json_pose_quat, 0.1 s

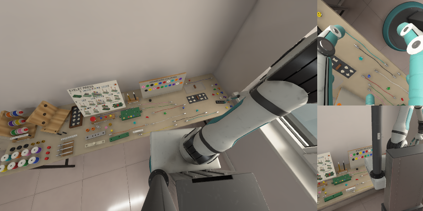R 300 -379 365, 0 0 -100, 0 100 0, 135, tips 0 -73 151, 72 -24 150, 45 62 150, -45 62 150, -72 -24 150. Base. Camera 6 179 997, 48 -4 -88, -8 -100 0
{"arm": {"position": [0.300, -0.379, 0.365], "rotation": [0.000, 0.000, -1.000, 0.000], "gripper": 0.135, "thumb": [0.000, -0.073, 0.151], "index": [0.072, -0.024, 0.150], "middle": [0.045, 0.062, 0.150], "ring": [-0.045, 0.062, 0.150], "little": [-0.072, -0.024, 0.150]}, "base": [0.000, 0.000, 0.000]}

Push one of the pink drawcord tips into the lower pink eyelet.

{"arm": {"position": [0.301, -0.379, 0.365], "gripper": 0.086, "thumb": [0.000, -0.033, 0.151], "index": [0.050, -0.016, 0.153], "middle": [0.031, 0.043, 0.153], "ring": [-0.031, 0.043, 0.153], "little": [-0.050, -0.016, 0.153]}}
